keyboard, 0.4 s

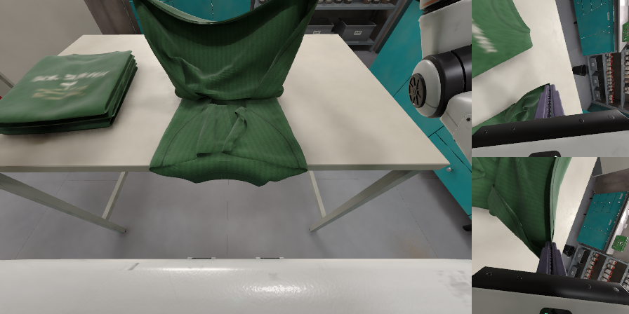R 158 96 542, -17 77 62, -20 -64 74, 3. L -239 95 534, 15 76 63, 18 -65 74, 3. Base. Head 0 55. Camera 1124, 0 82 57, 100 0 0

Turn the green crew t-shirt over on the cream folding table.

R> x3 L> z3 B 95 1 0.2
